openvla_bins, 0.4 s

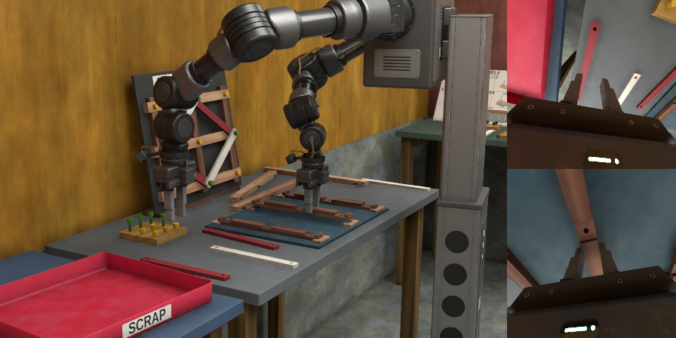R 168 112 2301, 0 98 21, 54 -18 83, 29. L -184 105 1890, 0 98 21, 50 -18 85, 34. Base. Camera 1432, 0 -98 -21

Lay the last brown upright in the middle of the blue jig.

128 136 130 128 126 127 0 128 128 128 128 128 128 78 128 128 128
